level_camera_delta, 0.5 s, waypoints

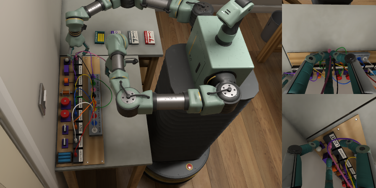R -198 1214 976, -4 100 -2, 59 1 -81, 63, tips 0 -37 146, 35 20 146, -35 21 146. L 15 1149 791, 2 100 -4, 59 -4 -81, 1, tips 0 12 147, 4 -4 145, -6 -5 145. Base. Camera 1297, 10 85 52, 99 -12 0

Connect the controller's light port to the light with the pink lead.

R498487505500500499501t500499501i501500500m500500500 L500500500500500500499t500486493i487509490m514510490 B500500500
